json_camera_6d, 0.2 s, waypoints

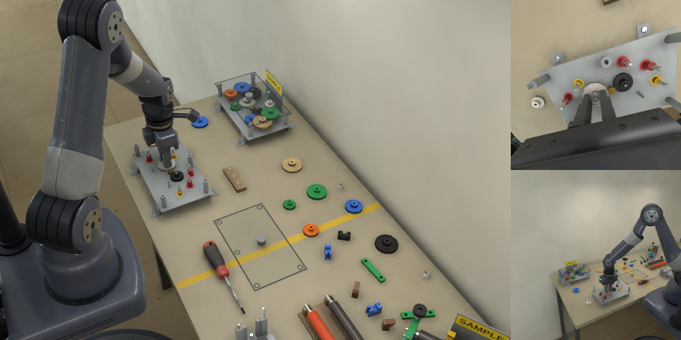R -236 -27 1508, 0 72 69, 45 62 -65, 18. Base. Camera 1907, -1 -72 -70
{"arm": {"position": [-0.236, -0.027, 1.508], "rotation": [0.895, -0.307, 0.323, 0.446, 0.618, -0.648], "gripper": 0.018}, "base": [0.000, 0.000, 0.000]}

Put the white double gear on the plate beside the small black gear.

{"arm": {"position": [-0.236, -0.027, 1.508], "rotation": [0.895, -0.308, 0.322, 0.446, 0.618, -0.648], "gripper": 0.033}, "base": [0.000, 0.000, 0.000]}
